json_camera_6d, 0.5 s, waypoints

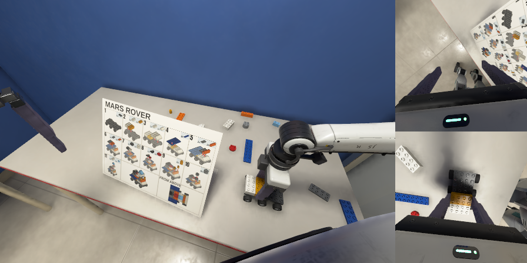R 217 190 532, -1 68 73, -28 70 -66, 63. L -341 65 291, 0 68 73, 71 -52 48, 128. Base. Head -15 47. Camera 567, 0 -68 -73
{"right": {"position": [0.217, 0.190, 0.532], "rotation": [0.960, 0.210, -0.187, -0.281, 0.701, -0.655], "gripper": 0.063}, "left": {"position": [-0.341, 0.065, 0.291], "rotation": [-0.709, -0.514, 0.484, 0.706, -0.520, 0.482], "gripper": 0.128}, "base": [0.000, 0.000, 0.000], "head": [-0.262, 0.821]}

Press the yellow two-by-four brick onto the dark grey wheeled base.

{"right": {"position": [0.219, 0.190, 0.531], "rotation": [0.960, 0.207, -0.190, -0.281, 0.697, -0.660], "gripper": 0.053}, "left": {"position": [-0.340, 0.064, 0.291], "rotation": [-0.709, -0.513, 0.484, 0.706, -0.519, 0.483], "gripper": 0.128}, "base": [0.000, 0.000, 0.000], "head": [-0.260, 0.821]}
